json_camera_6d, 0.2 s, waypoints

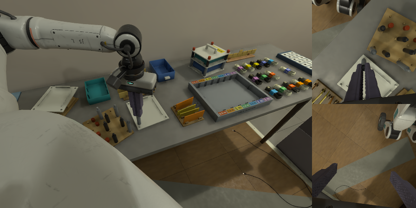R 421 305 100, 0 70 72, -77 -46 45, 128. L -67 30 533, -1 70 71, -96 -19 18, 6. Base. Head 40 46. Camera 503, 0 -70 -72
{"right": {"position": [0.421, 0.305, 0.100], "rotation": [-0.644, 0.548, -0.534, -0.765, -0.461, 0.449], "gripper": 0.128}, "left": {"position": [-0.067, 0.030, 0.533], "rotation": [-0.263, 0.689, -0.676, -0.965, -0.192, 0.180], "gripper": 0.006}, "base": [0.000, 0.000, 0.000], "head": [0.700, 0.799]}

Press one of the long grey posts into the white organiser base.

{"right": {"position": [0.421, 0.305, 0.100], "rotation": [-0.644, 0.548, -0.534, -0.765, -0.462, 0.449], "gripper": 0.128}, "left": {"position": [-0.067, 0.039, 0.542], "rotation": [-0.263, 0.690, -0.674, -0.965, -0.192, 0.181], "gripper": 0.000}, "base": [0.000, 0.000, 0.000], "head": [0.698, 0.799]}
